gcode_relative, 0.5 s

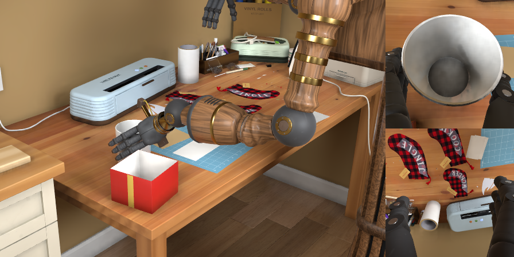R 699 -237 324, 0 0 -100, 0 100 0, 126, tips 0 -75 145, 23 74 147, 0 74 147, -23 74 147. L 584 328 73, 77 -6 -63, -8 -100 0, 126, tips 0 76 145, 23 -74 147, 0 -74 147, -23 -74 147. Camera -469 1354 780, 58 -71 -41, -77 -64 2

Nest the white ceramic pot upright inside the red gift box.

T2 G91 G1 X1.3 Y-0.7 Z-18.6 A0.0 B0.0 C0.0 S124.6
T2 M100 (thumb) 0.0 -4.5 0.0
T2 M100 (index) 0.0 4.5 0.0
T2 M100 (middle) 0.0 4.5 0.0
T2 M100 (ring) 0.0 4.5 0.0
